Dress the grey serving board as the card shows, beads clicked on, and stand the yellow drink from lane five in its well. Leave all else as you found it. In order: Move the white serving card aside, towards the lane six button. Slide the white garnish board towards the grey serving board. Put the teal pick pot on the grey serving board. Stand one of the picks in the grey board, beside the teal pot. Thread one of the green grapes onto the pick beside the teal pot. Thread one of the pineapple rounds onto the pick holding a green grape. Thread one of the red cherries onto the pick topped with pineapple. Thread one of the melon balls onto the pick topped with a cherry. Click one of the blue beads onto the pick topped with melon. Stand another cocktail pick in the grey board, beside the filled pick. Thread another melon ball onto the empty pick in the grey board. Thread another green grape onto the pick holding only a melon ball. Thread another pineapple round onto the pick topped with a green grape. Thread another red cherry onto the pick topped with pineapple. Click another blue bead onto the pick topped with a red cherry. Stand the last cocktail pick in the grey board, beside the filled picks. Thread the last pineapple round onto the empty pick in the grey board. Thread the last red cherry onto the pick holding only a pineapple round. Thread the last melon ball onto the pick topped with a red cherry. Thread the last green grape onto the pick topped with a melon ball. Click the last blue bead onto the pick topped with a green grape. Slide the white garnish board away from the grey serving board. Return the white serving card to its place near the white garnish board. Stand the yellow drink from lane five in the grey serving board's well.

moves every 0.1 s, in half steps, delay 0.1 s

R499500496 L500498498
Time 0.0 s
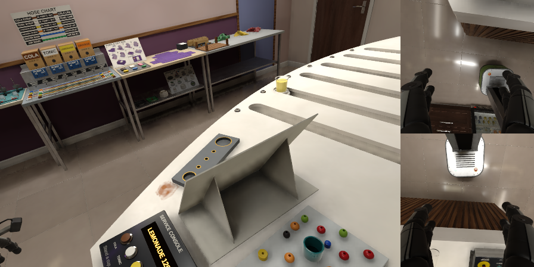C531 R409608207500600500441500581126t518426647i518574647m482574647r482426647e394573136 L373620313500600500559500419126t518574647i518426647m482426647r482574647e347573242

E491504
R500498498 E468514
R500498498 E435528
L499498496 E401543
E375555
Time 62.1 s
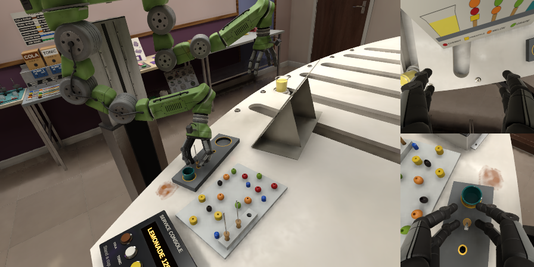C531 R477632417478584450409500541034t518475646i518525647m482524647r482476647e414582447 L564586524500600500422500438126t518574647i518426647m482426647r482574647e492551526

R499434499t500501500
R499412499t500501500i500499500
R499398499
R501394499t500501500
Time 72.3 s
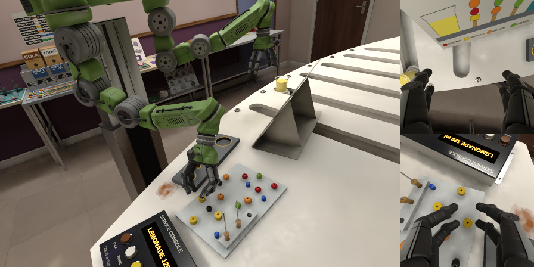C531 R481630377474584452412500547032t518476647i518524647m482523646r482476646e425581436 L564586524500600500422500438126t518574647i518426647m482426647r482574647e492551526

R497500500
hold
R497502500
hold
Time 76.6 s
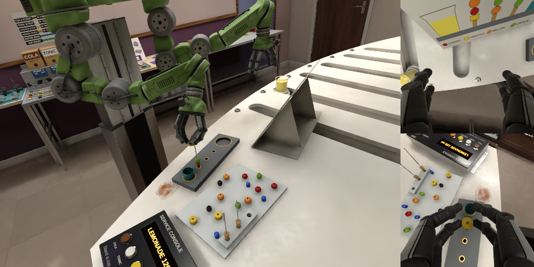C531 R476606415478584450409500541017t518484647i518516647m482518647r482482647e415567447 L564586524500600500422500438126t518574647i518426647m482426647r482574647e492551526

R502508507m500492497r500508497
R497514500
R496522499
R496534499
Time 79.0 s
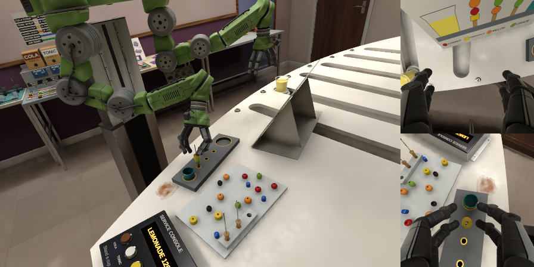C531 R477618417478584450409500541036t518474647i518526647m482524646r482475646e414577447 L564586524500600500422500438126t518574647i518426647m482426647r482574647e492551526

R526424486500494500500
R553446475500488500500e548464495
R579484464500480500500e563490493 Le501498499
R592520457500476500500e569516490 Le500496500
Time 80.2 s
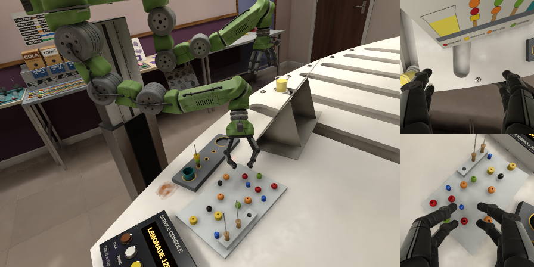C531 R519627398495584446400498507037t518474647i518526647m482525646r482474646e445574441 L564586524500600500422500438126t518574647i518426647m482426647r482574647e491551526

R501518499
hold
hold
hold
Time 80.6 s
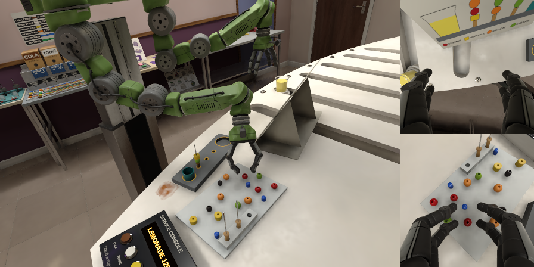C531 R521630398497584446400500506037t518474647i518526647m482525646r482474646e446575441 L564586524500600500422500438126t518574647i518426647m482426647r482574647e491551526

R497516500t500501500i500499500r500501500
R494532500t500505499i500493499m500494499r500506499
R494534500t500502500i500498500m500498500r500502500
R497526500t500503499i500496499m500497499r500504499
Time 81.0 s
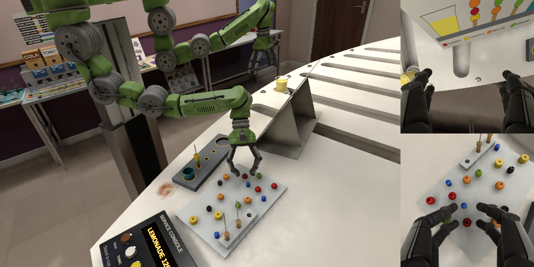C531 R520635398497584446400500506030t518477646i518523646m482522646r482477646e445577441 L564586524500600500422500438126t518574647i518426647m482426647r482574647e491551526

R497514500t500507498i500491497m500491497r500510497
Rt500501500i500498500m500498500r500502500
Rt500504499i500493499m500494499r500506499
Rt500496501i500505502m500505502r500495502
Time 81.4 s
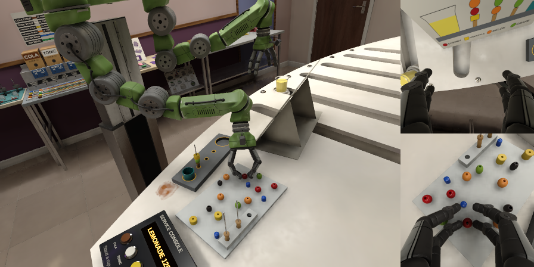C531 R520637398497584446400500506021t518481645i518517645m482518645r482483645e445577441 L564586524500600500422500438126t518574647i518426647m482426647r482574647e491551526

Rt500497501
hold
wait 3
R496500499t500505500i500495500m500496500r500505500
R496502499
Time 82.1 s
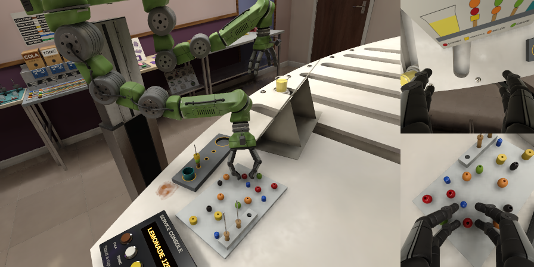C531 R520637398497584446400500506029t518477646i518522647m482522646r482478646e445577441 L564586524500600500422500438126t518574647i518426647m482426647r482574647e491551526

R496502499i500495500m500496500
Rt500504500i500496500m500496500r500504500
Rt500501500i500498500m500499500r500502500
R497496500t500505499i500493498m500493498r500508498
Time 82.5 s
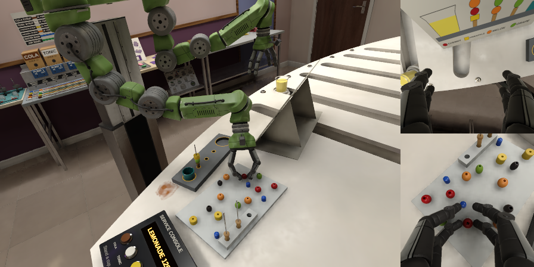C531 R520638398497584446400500506017t518484646i518517647m482518646r482483647e445578441 L564586524500600500422500438126t518574647i518426647m482426647r482574647e491551526

R496478499t500508497i500487495m500487495r500514495
R492458500t500511495i500484493m500483493r500517492
R476444505499504501500t500506497i500490495m500485494r500514493
R455444510499510501500t500494503i500509504m500498501r500499501
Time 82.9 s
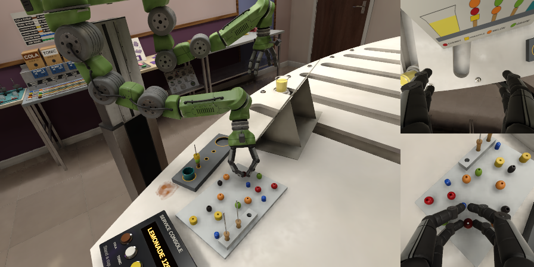C531 R519632398497584446400500506000t518492643i518505642m482517646r482486646e443577441 L564586524500600500422500438126t518574647i518426647m482426647r482574647e491551526

R438448514500514500500
R427456517500516500500m500497501
R424460517499518501500
R424460517500518503500
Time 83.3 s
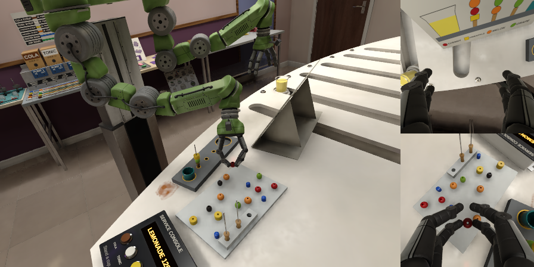C531 R507622401493584446401501515013t518485647i518514646m482517647r482483647e433577443 L564586524500600500422500438126t518574647i518426647m482426647r482574647e491550526

R426462519500518503500m500496499
R426462519500520503500r500502499
R424462517500520503500r500503499
R424460517500518503500
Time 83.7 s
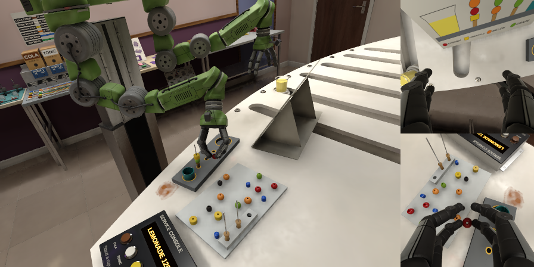C531 R492614405486584448404501527014t518485647i518514646m482516648r482483647e423574445 L564586524500600500422500438126t518574647i518426647m482426647r482574647e492551526

R427462517500518503500m500496498r500504499
R431466516500518503500
R444474511500514503500r500505499
R461480507499510501500r500505498e479488502
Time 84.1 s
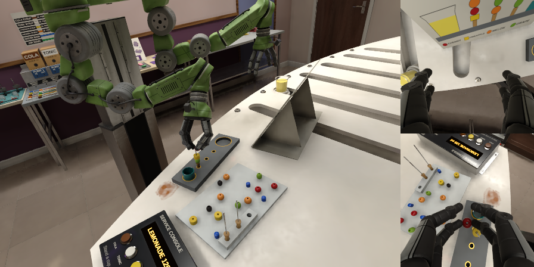C531 R478607409480584450407501538014t518485647i518514646m482515647r482483647e414569446 L564586524500600500422500438126t518574647i518426647m482426647r482574647e492551526

R478490504r500506498e492498500
Rm500496498
hold
Rm500495498r500506498
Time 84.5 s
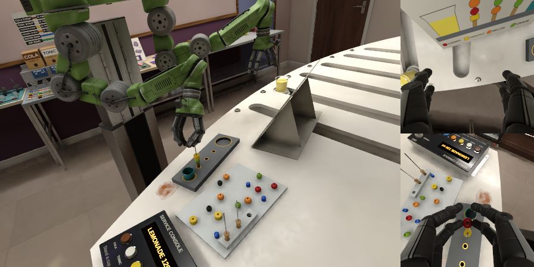C531 R474605409478584450408501540014t518485647i518514646m482516647r482484647e412569446 L564586524500600500422500438126t518574647i518426647m482426647r482574647e492551526

hold
hold
Rr500506498
R494500500m500494498
Rr500507498
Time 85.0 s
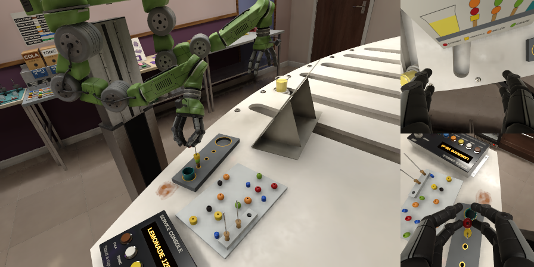C531 R474605409478584450409500541014t518485647i518514646m482516647r482484647e412569446 L564586524500600500422500438126t518574647i518426647m482426647r482574647e492551526

hold
hold
R505500515
R513500531m500493498
R516502536
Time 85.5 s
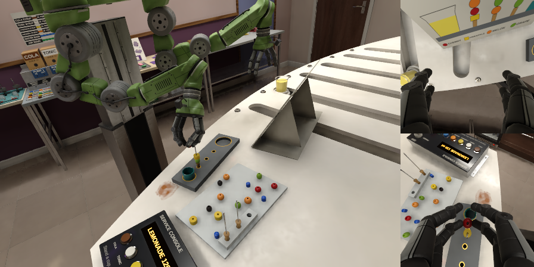C531 R475605411478583450409500540014t518485647i518514646m482516647r482484647e413568446 L564586524500600500422500438126t518574647i518426647m482426647r482574647e492551526

R513504531r500507498
R508508518503500500500
R502510507
R497516500m500492498r500508497
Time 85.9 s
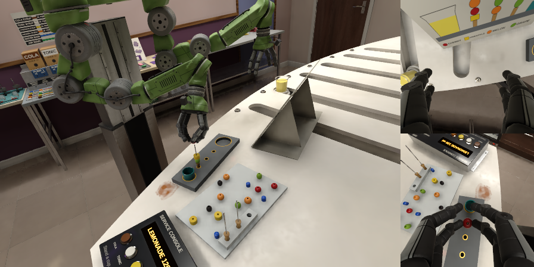C531 R478606417478584450409500540014t518485647i518514646m482516647r482484647e415568447 L564586524500600500422500438126t518574647i518426647m482426647r482574647e492551526

R496522499
R496536499
R497548500e497526500
R497548500e497520500
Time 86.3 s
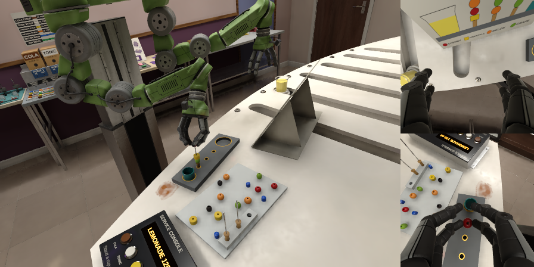C531 R477611417478584451409500541014t518485647i518514646m482516647r482485647e415571447 L564586524500600500422500438126t518574647i518426647m482426647r482574647e492551526

R497540500e497514500
R497524500m500491497
hold
hold
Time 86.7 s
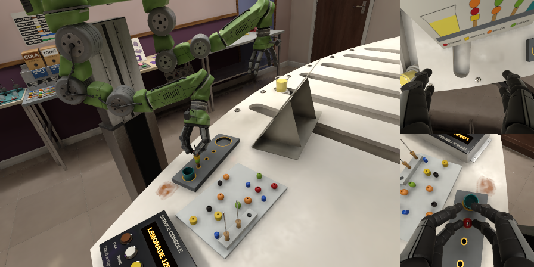C531 R477620417477584450409499541014t518485647i518514646m482516647r482485647e415575447 L564586524500600500422500438126t518574647i518426647m482426647r482574647e492551526

hold
R497498500t500497500i500503500m500493497r500505497
R497496500t500492500i500509500m500500497r500499498
Rt500490500i500510500m500504497r500495498
R497494500t500493500m500505498r500494499
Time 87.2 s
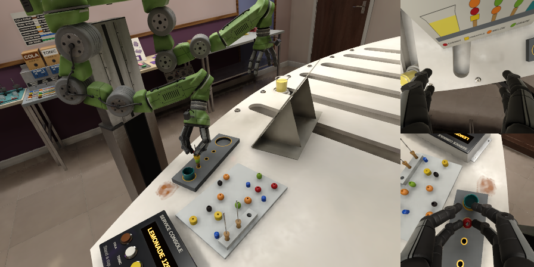C531 R477619417478584450409500540023t518480647i518519646m482516646r482483646e414575447 L564586524500600500422500438126t518574647i518426647m482426647r482574647e492551526

R497488500m500506499r500494499
R497478500m500506502r500495501
R496456499m500505502r500496502
R500436497
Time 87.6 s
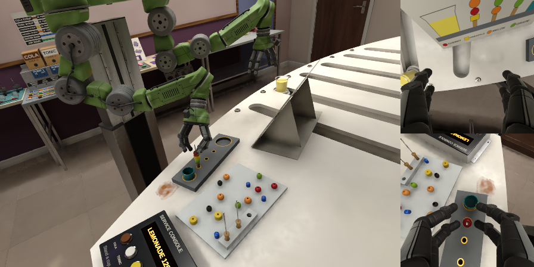C531 R477616417478584450409500540034t518475647i518525647m482523645r482477645e414572447 L564586524500600500422500438126t518574647i518426647m482426647r482574647e492551526

R516430485500502500500e530460497
R537440472500504500500
R558486458500506500500
R569536452499506501500e576516486
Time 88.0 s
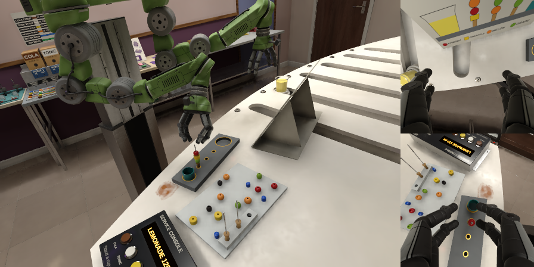C531 R481604414478584451409500542034t518475647i518525647m482525646r482475647e419566446 L564586524500600500422500438126t518574647i518426647m482426647r482574647e492551526

R569570452500506500500
R565580454500504497500
R556580459498502496500
R544578467498502496500
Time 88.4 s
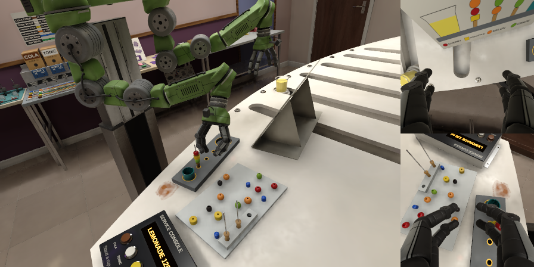C531 R496615404474584452411498546034t518475647i518525647m482525646r482475647e435571443 L564586524500600500422500438126t518574647i518426647m482426647r482574647e492551526

R526564481
R512550490
R503528497
hold
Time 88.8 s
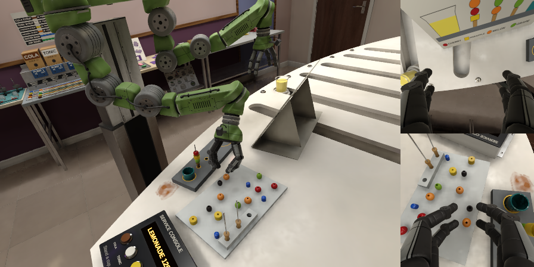C531 R503630399473583452412499547034t518475647i518525647m482525646r482475647e443576440 L564586524500600500422500438126t518574647i518426647m482426647r482574647e492551526

R496502502
hold
R497502500t500501500i500499500m500499500r500502500
R497516500t500504499i500495499m500496499r500506499
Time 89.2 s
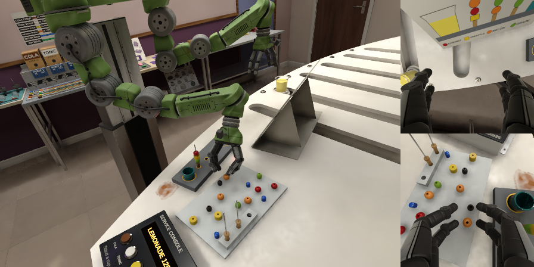C531 R503630400474584452412500547034t518475647i518525647m482525646r482475647e442577441 L564586524500600500422500438126t518574647i518426647m482426647r482574647e492551526

R496528499t500501500i500499500m500499500r500501500
R496532499
R496528502
R496516502r500499500
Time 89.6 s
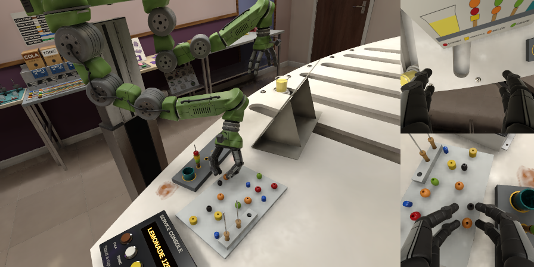C531 R503635399474584452412500547030t518477647i518523646m482523646r482477646e442579440 L564586524500600500422500438126t518574647i518426647m482426647r482574647e492551526

hold
hold
R499500499t500503500i500498500m500498500r500503500
R499502499t500505500i500495500m500496500r500505500
